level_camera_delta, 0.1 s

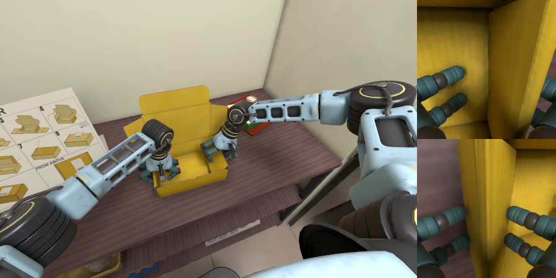R 25 547 401, -34 93 -11, -89 -36 -28, 40, tips 19 -28 113, 19 28 112, -19 28 112, -19 -28 112. L -180 569 334, -17 98 -5, -94 -17 -29, 46, tips 19 31 115, 19 -31 115, -19 -31 115, -19 31 115. Base. Camera 577, 0 73 68, 100 0 0

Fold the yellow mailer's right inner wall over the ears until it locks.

R500505502501500499500t500500500i500501501m500501501r500500500 L500514501498499504513t500500500i500478505m500480504r500501500 B500500500
